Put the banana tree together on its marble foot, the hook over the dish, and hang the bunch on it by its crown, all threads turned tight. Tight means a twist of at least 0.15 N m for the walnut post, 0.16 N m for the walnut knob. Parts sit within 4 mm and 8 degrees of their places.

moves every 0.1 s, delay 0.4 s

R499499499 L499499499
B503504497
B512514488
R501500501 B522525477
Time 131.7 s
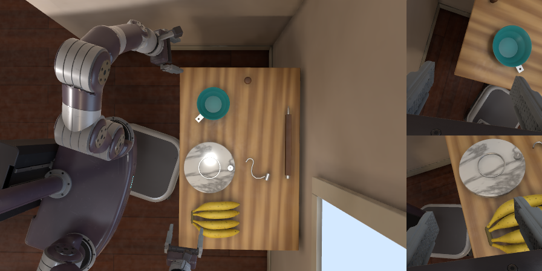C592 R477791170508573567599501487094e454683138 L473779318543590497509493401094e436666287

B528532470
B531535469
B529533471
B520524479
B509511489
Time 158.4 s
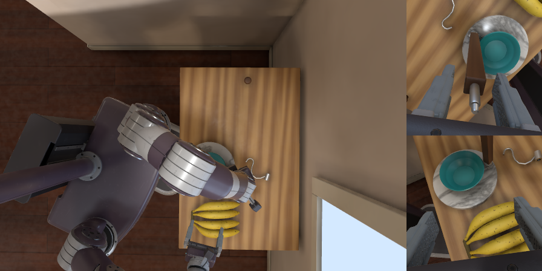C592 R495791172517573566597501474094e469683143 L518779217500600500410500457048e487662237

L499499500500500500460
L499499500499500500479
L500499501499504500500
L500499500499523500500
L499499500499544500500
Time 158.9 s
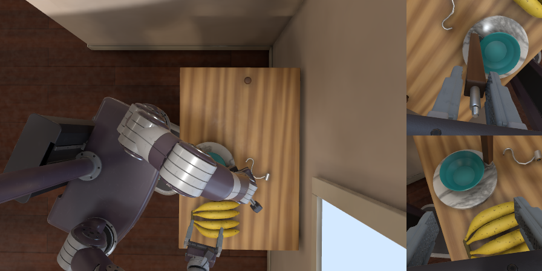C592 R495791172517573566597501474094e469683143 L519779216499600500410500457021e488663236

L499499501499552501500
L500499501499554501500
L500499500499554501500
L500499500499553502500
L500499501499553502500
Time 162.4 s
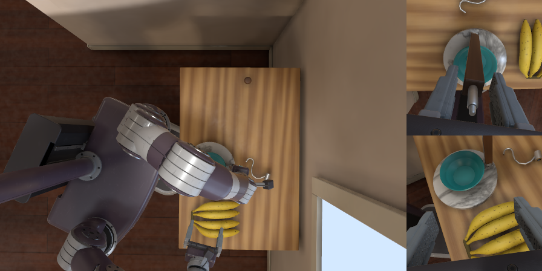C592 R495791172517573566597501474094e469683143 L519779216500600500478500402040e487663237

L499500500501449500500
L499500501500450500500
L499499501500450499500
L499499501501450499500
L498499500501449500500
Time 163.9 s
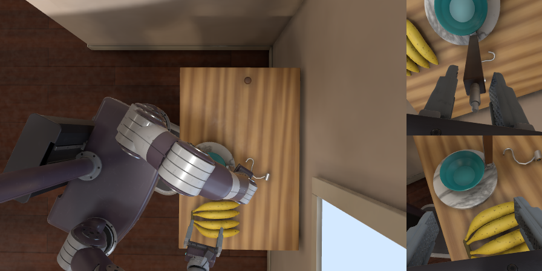C592 R495791172517573566597501474094e469683143 L519779216499600501548500588040e487663237

L499500500500450499500
L499500501500449499500
L499499501501449499500
L499499500501454499500
L499499500500471500500
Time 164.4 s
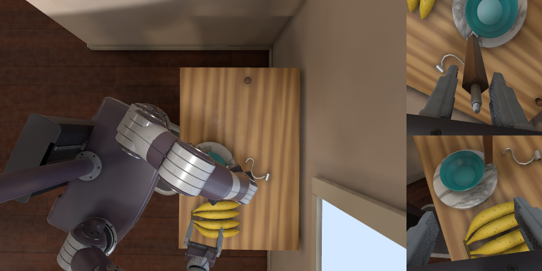C592 R495791172517573566597501474094e469683143 L519779216499600501453499588040e487663237

hold
hold
hold
L499498500
L499496499500500500460
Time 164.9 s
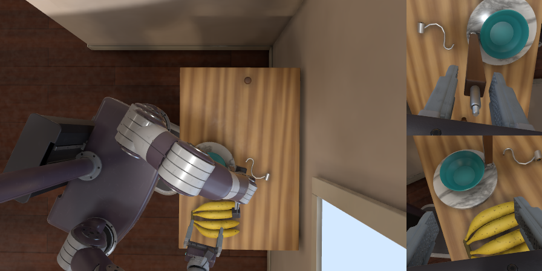C592 R495791172517573566597501474094e469683143 L519779216499600500403499524040e487663237

hold
hold
hold
L500499500500504500500
L499499500499522500500
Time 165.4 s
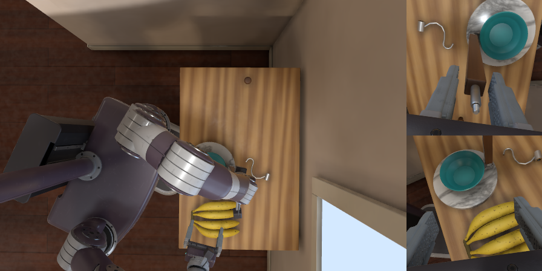C592 R495791172517573566597501474094e469683143 L519778216499600500403499523023e487663237

L499499500499541500500
L500499499499550500500
L500499499498551501500
L500499499498552501500
L500499499499552501500
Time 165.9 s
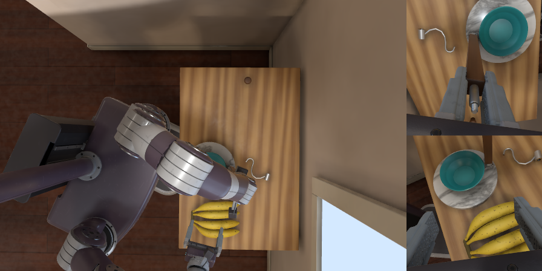C592 R495791172517573566597501474094e469683143 L519778216499600500411499546021e487663237

L500499499499551501500
L500499499498551501500
L500499499498552501500
L499499498499552500500
L499499498499551500500
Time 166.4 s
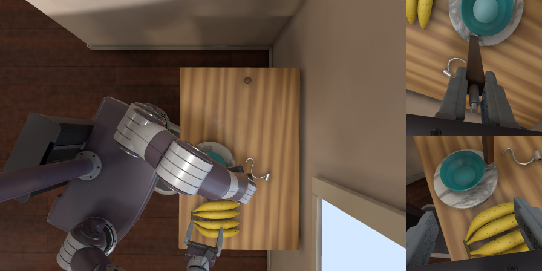C592 R495791172517573566597501474094e469683143 L519778216499600500488500599021e486663237

Re499500500 L499499498498551501500e504498498
L498499499498551501500
L498499498498551501500
L497499499499552501500
L497499499499551501500
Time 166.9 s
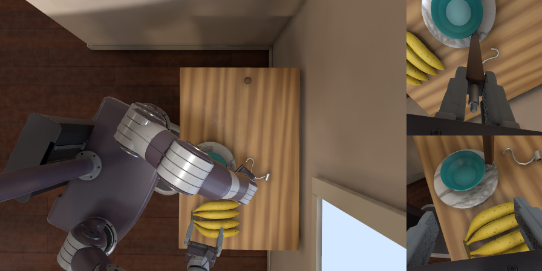C592 R495791172517573566597501474094e469683143 L519778216499600501577500564021e487663237

L497499499499551502500
L496499499499551502500
L496499500499551502500
L496499500499552502500
L495499500499551502500
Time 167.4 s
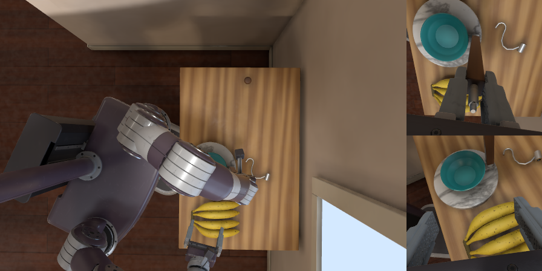C592 R495791172517573566597501474094e468683143 L520778216500600501596501471021e487663236

L495499501499551502500
L495499501499551502500
L495499502500548502500
L495499502500530502500
L495499502500510502519
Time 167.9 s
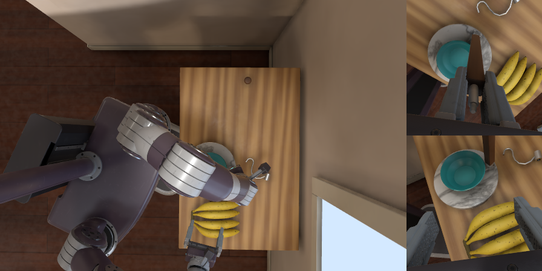C592 R495791172517573566597501474094e468683143 L520778216500600501529500404021e487663236

hold
hold
hold
L500500500500496500500
L500500500501478500500
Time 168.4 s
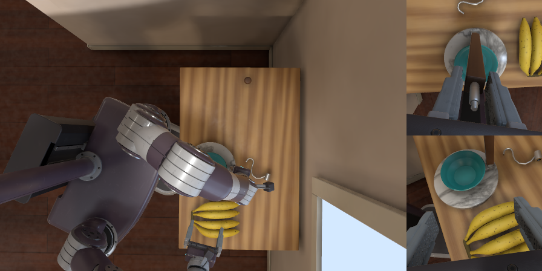C592 R495791172517573566597501474094e468683143 L519778216500600500473500404040e487663237

L499499501501459500500
L499499501501451500500
L498499501501450499500
L499499500501449499500
L499499500501449500500
